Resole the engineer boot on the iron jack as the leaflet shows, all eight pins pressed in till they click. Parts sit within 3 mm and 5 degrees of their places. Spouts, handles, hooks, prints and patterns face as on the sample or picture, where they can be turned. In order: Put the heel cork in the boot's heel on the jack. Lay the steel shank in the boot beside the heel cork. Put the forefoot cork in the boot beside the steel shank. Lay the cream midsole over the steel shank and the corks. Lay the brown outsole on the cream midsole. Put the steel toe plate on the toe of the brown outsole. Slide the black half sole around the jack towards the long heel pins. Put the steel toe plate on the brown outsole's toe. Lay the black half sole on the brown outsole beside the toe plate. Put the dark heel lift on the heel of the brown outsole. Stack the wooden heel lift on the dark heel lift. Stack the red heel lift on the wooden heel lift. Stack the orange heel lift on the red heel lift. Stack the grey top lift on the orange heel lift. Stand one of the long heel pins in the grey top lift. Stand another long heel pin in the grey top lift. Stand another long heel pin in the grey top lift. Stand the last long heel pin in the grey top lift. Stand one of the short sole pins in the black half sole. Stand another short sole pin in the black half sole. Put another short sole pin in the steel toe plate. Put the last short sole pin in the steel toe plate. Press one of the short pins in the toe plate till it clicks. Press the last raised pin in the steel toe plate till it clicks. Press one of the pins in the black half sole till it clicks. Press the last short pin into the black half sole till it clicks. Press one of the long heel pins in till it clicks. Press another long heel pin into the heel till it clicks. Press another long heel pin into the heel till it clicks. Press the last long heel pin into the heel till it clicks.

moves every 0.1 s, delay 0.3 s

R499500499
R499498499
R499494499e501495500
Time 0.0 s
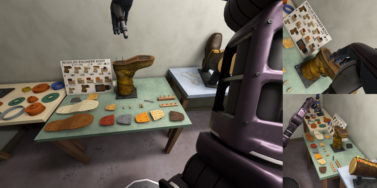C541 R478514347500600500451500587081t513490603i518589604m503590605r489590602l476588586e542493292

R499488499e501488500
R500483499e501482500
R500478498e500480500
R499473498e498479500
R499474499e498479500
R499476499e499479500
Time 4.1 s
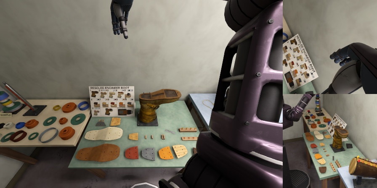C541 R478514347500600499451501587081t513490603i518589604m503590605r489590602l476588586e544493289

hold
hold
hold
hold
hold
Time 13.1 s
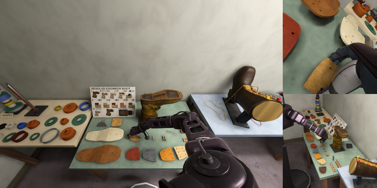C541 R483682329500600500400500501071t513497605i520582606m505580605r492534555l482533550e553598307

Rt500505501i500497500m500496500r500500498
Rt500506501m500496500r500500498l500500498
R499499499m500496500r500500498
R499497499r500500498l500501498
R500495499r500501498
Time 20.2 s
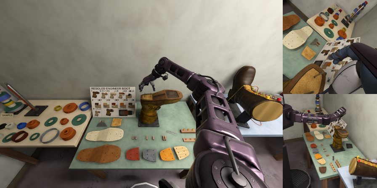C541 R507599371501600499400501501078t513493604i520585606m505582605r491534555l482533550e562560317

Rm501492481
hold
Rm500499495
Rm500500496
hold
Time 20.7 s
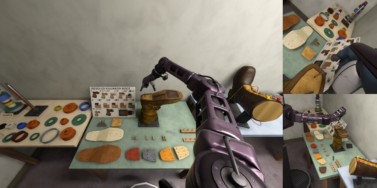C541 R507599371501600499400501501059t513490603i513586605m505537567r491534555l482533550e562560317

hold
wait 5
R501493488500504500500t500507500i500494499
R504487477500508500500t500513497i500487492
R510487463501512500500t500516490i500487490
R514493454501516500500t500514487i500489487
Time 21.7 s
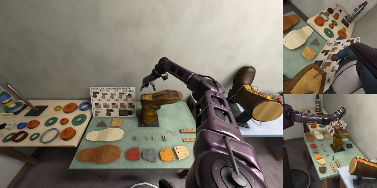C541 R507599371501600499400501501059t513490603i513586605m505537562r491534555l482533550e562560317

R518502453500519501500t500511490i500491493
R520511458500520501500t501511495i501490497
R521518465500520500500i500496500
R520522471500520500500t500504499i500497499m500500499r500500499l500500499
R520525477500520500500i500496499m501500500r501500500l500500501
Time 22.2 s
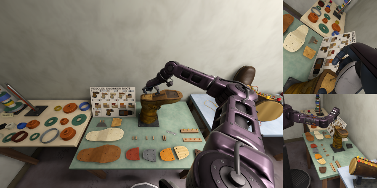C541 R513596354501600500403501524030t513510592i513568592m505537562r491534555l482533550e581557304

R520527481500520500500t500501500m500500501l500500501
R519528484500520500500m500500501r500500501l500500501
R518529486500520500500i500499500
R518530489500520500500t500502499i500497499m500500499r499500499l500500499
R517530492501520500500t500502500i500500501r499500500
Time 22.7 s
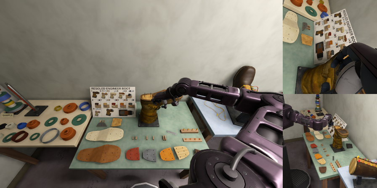C541 R524607339501600500418501557019t513517590i514560591m506536562r492534555l482533550e595554287

R517530494501520500500t500501500i500501500r500500501
R517530495500520500500r500500501
R517531496500521500500m500500501
R516531497500521500500
R516531499500520500500
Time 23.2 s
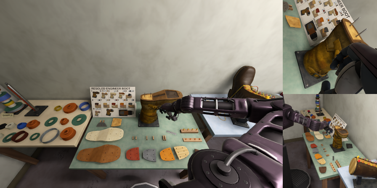C541 R533623334501600501443500582016t514519590i514559592m505536562r491534555l482533550e598552281

R516532501500520500500
R517534502500520500500
R517535502500520500500
R517537503500521500500
R517539505500521500500
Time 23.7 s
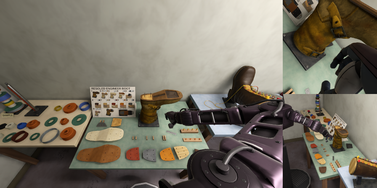C541 R542639333500600500476500597016t514519591i514560591m505536563r491534556l482533550e596556284

R518542507500520500500e481520523
R519545509500520500500e477523524
R517545511500518500500e475525523
R515544510500515500500
R509535507500510500500
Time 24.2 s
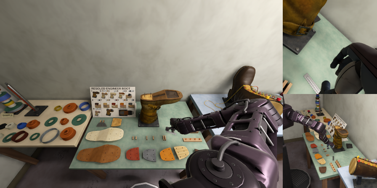C541 R552660335500600499512501599016t514519591i514560591m505536563r491534556l482533550e589564294

R503525503
R499513501
R499504500
hold
hold
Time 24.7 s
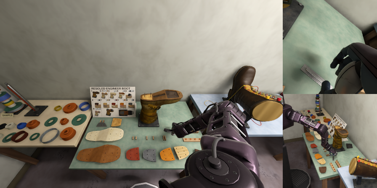C541 R558680339499600499533501594016t514519591i514560591m505536563r491534556l482533550e579576302

R499508500501501499500
R498517501501503499500
R497519501
R498514501
R499507500
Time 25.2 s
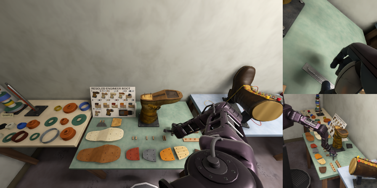C541 R558682339500600500534500594016t514519591i514560591m505536563r491534556l482533550e577578303

hold
hold
hold
R500500500
hold
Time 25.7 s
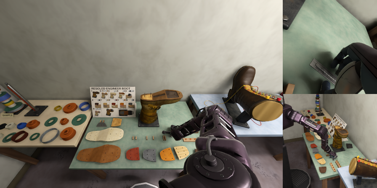C541 R558688340500600500536500593016t514519591i514560591m505536563r491534556l482533550e573583303

R499501499
hold
Ri500500501
hold
hold
Rt501505500i501495501
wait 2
Ri500495500
Rt500501500i500495500
Rt499497500
Rt499496500i500496500
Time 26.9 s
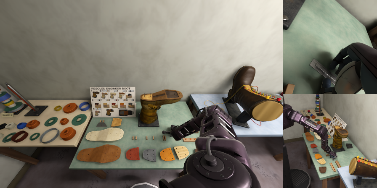C541 R558688340500600500536499593010t515524590i515556591m505536563r491534556l482533550e573584303

Ri501496500
Ri500496501
Ri500496501
Ri500496501
Ri500496500
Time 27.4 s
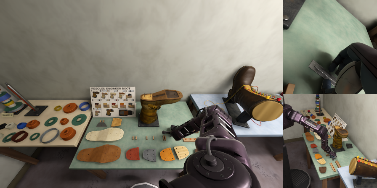C541 R558689340500600500536500593009t514522590i515549591m505536563r491534556l482533550e573584303

Rt500501500i500499500
Rt501504499i501498499m500500499r500500499
Rt501505498i501497498m500500497r500500497l500500498
Rt501505498l501500498
Ri500495498m500500497
Rm500500497r500500498l501501498
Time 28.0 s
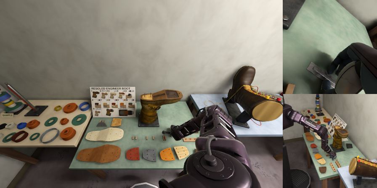C541 R558688340500600500536500593007t514521590i516546591m505536563r491534556l482533550e573584303

Ri501494497r500500498
hold
Rt500503498m500500497r500500498l500500498
hold
hold
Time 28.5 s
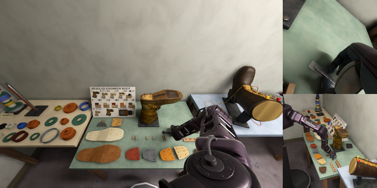C541 R558688340500600500536500593006t515523591i516547592m505537558r492534552l482534546e573584304

R500499500t499503498m500500498r500501498l500500498
R500496500
R499491500
R499483500m500501499r500501498l500501499
R500471500
R500462499500499500500
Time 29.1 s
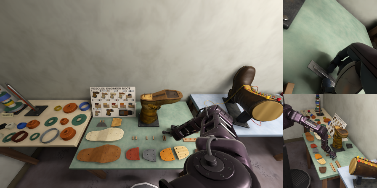C541 R558688340500600500536500593006t515524591i516547592m505537554r492534549l482534544e574583303

R500464499500498500500
R500473498500498500500
R500485499
hold
R499499500
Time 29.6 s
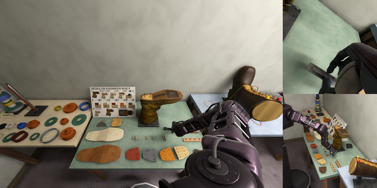C541 R558674340500600500534500594006t514524591i516547592m505538553r492535547l482535543e582573300

hold
hold
B501503500
B506511500
B513522500
B519533500
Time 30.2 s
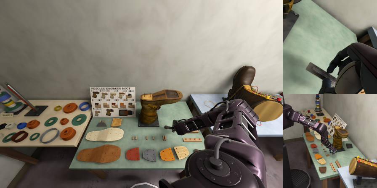C541 R558670339500600500534500594006t514524591i516547592m505538553r492535547l482535543e584570299

B524542500
B528549500
R500500500 B530554500
B531555500
B530553500
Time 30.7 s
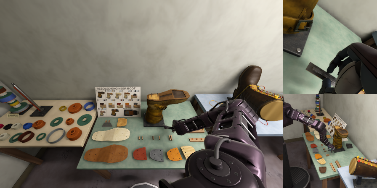C541 R557670339500600500534500594006t514524591i516547592m505538553r492535547l482535543e583570299

B528549500
B523542500
B518533500
B512521500
B507510500
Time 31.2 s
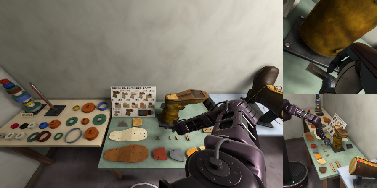C541 R559670339500600500534500594006t514524591i516547592m505538553r492535547l482535543e585570299

hold
hold
hold
hold
hold
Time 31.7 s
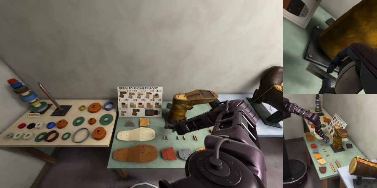C541 R559670340500600500534500594006t514524591i516547592m505538553r492535547l482535543e585571299

hold
hold
R502488498500499499500
R504474497
R507460496500497498500
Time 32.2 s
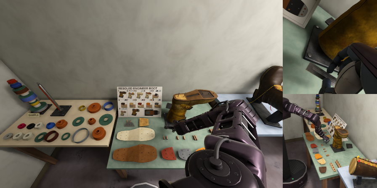C541 R558670339500600500534500594006t514524591i516547592m505538553r492535547l482535543e584570299

R510450496500496496500
R512445496500495495500
R512444496500495495500
R513444497500494495500
R514445499500494494500
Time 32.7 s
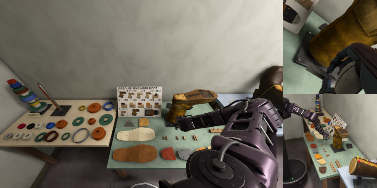C541 R561655338504600500530499595006t514524591i516547592m505538553r492535547l482535543e592562291

R516445502500493494500e512482466
R517446504499493494500e509485469
R520448509499493494500e507486473
R522452515499493494500
R524458525498494494500
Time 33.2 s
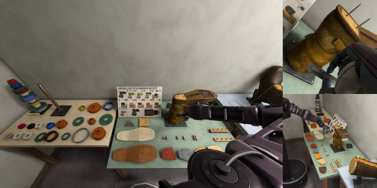C541 R569626338513599501520496598006t514524591i516547592m505538553r492535547l482535543e601550273

R524467533498494494500
R522479543498494494500
R519490549498495494500
R514504549498496495500
R509514544499497496500
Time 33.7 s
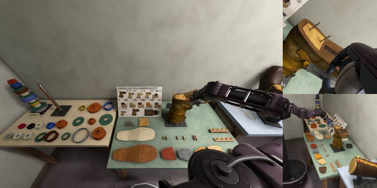C541 R582603347523597500508498600006t514524591i516547592m505538553r492535547l482535543e602544267

R504519529500498497500
R501518514
R499511504
R499504500
hold
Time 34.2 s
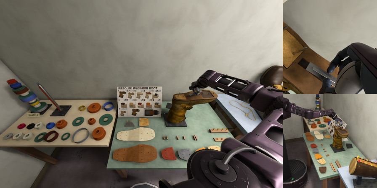C541 R589605369529596499501501600006t514524591i516547592m505538553r492535547l482535543e597551282

hold
hold
R498504502499500506500
R498509505499500511500
R497511504499500509500
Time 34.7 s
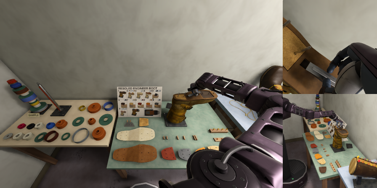C541 R589608370530595500501500600006t514524591i516547592m505538553r492535547l482535543e596552284

R497510501500500504500
R497506499
hold
hold
hold
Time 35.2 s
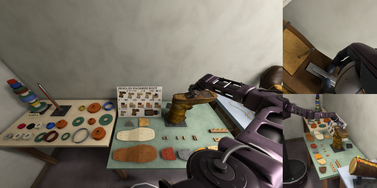C541 R588612372519598498501501600006t514524591i516547592m505538553r492535547l482535543e595553285

hold
Rt500502499i501495498r500501500
Rt500501499i500498499
Rt500499500i500501500r500499500
Rt499496500i499503500r500499500
Rt499494500i499506500
Rt499493501i498511500m500499504r500500503l500500502
Rt500499500i499508500m500499506r500499503l500499502
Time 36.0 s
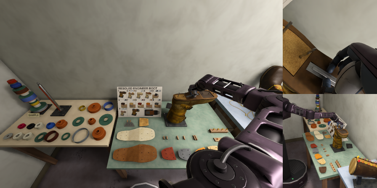C541 R588612372519598499501501600006t514524591i516548592m505538553r492536547l482535543e595553286

Rt501502499i499506499m500499506r500499506l501498505
Rt501504499i500502499m500500505l500499503
Rt500502500i499500500m500500504
Rt500501500i500499500r500500502l500500501
Rr500500502l500500501
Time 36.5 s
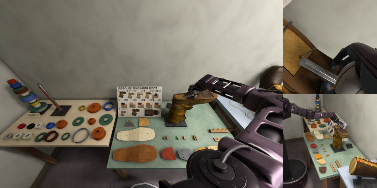C541 R588613372519598499501501600016t514519591i515558592m505536558r492534551l482534545e595553285

hold
Rl500500501
Rl501500502
hold
R496498499499498499500t500498500i500502500
R492496498498494496500
R490498498498491495500
R490503498499491495500
